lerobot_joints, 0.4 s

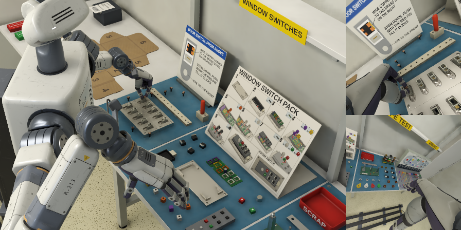R joints 16 88 38 124 98 -105 34, 349 -394 546, 0 0 -100, 100 0 0, 96, tips 15 -12 123, 21 106 124, 4 106 125, -13 107 122, -28 104 102. L joints -48 31 46 99 54 -46 4, 218 625 44, 0 -10 -100, -81 -59 5, 0, tips 15 -37 124, 16 -57 126, 6 -44 71, -10 -41 62, -21 -39 57. Torso joints 828. Base. Camera 423 -1174 1392, -4 78 -63, 100 5 0
{"right_j1.pos": 15.8, "right_j2.pos": 87.8, "right_j3.pos": 38.5, "right_j4.pos": 124.0, "right_j5.pos": 98.1, "right_j6.pos": -105.4, "right_j7.pos": 34.0, "right_grip.pos": 100, "right_thumb_x.pos": 14.9, "right_thumb_y.pos": -12.0, "right_thumb_z.pos": 123.1, "right_index_x.pos": 21.1, "right_index_y.pos": 105.6, "right_index_z.pos": 124.2, "right_middle_x.pos": 3.9, "right_middle_y.pos": 106.3, "right_middle_z.pos": 125.3, "right_ring_x.pos": -12.5, "right_ring_y.pos": 106.7, "right_ring_z.pos": 121.6, "right_little_x.pos": -28.1, "right_little_y.pos": 104.4, "right_little_z.pos": 102.2, "left_j1.pos": -48.2, "left_j2.pos": 31.2, "left_j3.pos": 46.4, "left_j4.pos": 99.3, "left_j5.pos": 54.3, "left_j6.pos": -46.3, "left_j7.pos": 4.3, "left_grip.pos": 0, "left_thumb_x.pos": 15.1, "left_thumb_y.pos": -37.1, "left_thumb_z.pos": 124.3, "left_index_x.pos": 15.8, "left_index_y.pos": -57.5, "left_index_z.pos": 125.8, "left_middle_x.pos": 6.3, "left_middle_y.pos": -44.0, "left_middle_z.pos": 70.6, "left_ring_x.pos": -9.7, "left_ring_y.pos": -40.7, "left_ring_z.pos": 62.3, "left_little_x.pos": -21.3, "left_little_y.pos": -39.3, "left_little_z.pos": 56.6, "t1.pos": 828.5, "forward.pos": 0.0, "left.pos": 0.0, "turn_left.pos": 0.0}

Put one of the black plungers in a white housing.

{"right_j1.pos": 15.8, "right_j2.pos": 87.7, "right_j3.pos": 38.5, "right_j4.pos": 124.1, "right_j5.pos": 98.1, "right_j6.pos": -105.5, "right_j7.pos": 34.0, "right_grip.pos": 100, "right_thumb_x.pos": 14.9, "right_thumb_y.pos": -12.0, "right_thumb_z.pos": 123.1, "right_index_x.pos": 21.1, "right_index_y.pos": 105.6, "right_index_z.pos": 124.3, "right_middle_x.pos": 3.9, "right_middle_y.pos": 106.3, "right_middle_z.pos": 125.3, "right_ring_x.pos": -12.6, "right_ring_y.pos": 106.7, "right_ring_z.pos": 121.6, "right_little_x.pos": -28.1, "right_little_y.pos": 104.3, "right_little_z.pos": 102.2, "left_j1.pos": -47.3, "left_j2.pos": 30.1, "left_j3.pos": 45.4, "left_j4.pos": 102.1, "left_j5.pos": 45.8, "left_j6.pos": -47.1, "left_j7.pos": 8.0, "left_grip.pos": 0, "left_thumb_x.pos": 15.2, "left_thumb_y.pos": -40.3, "left_thumb_z.pos": 123.4, "left_index_x.pos": 15.9, "left_index_y.pos": -53.9, "left_index_z.pos": 124.8, "left_middle_x.pos": 6.3, "left_middle_y.pos": -43.9, "left_middle_z.pos": 70.3, "left_ring_x.pos": -9.8, "left_ring_y.pos": -40.8, "left_ring_z.pos": 62.1, "left_little_x.pos": -20.8, "left_little_y.pos": -39.2, "left_little_z.pos": 57.5, "t1.pos": 828.5, "forward.pos": -0.1, "left.pos": 0.1, "turn_left.pos": 0.0}
